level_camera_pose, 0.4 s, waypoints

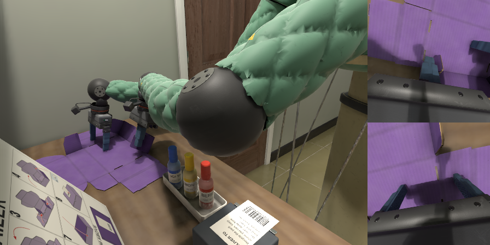R -363 434 799, -18 97 -16, -67 0 74, 110. L -184 396 708, -31 93 -21, -66 -5 75, 0. Base. Camera 451, -3 42 91, 100 6 0
R409609450482597484433500574110 L454599427469593479434495575000 B500500500

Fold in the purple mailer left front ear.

R409610450483597483432500574110 L450599405478597490432493573000
